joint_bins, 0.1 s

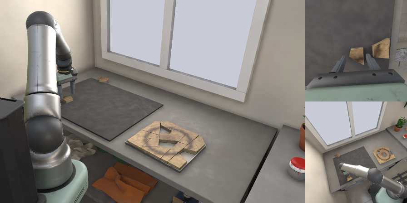R joints -29 42 -9 86 7 53 133, 580 232 46, 0 0 -100, -91 42 0, 63. Torso joints 532. Base. Camera -553 -440 685, 87 17 -46, 22 -97 6

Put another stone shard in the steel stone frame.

128 129 128 128 128 127 128 146 128 128 128 128
